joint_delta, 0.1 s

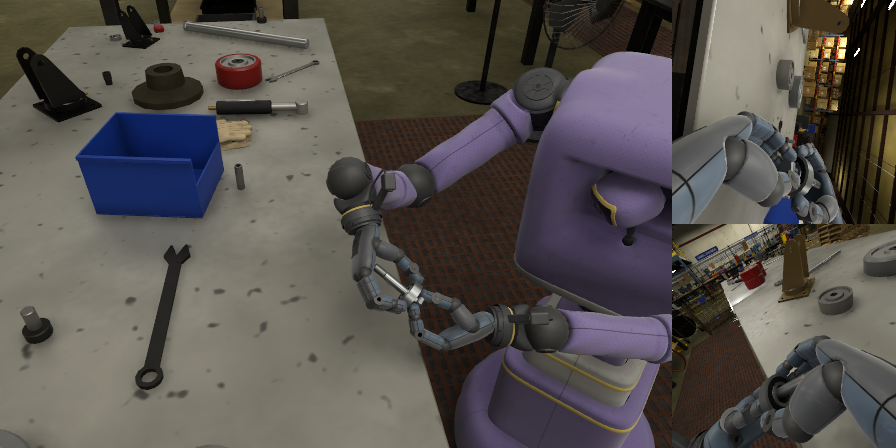R joints 58 30 -13 82 75 -84 46, 618 -223 1050, -17 85 -50, 96 3 -28, 40, tips 17 12 105, 26 68 106, 7 68 106. L joints 50 -14 -44 64 53 -8 108, 613 -197 1035, 17 -83 53, -81 19 55, 10, tips 17 -28 105, 26 -54 106, 7 -54 106. Torso joints 301. Camera 1118 49 1612, -61 -50 -61, -63 78 0

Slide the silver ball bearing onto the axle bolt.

R500500500499501499500505t500496500i500504500m500504500 L500500500500500501500490t504473488i500520490m500511495
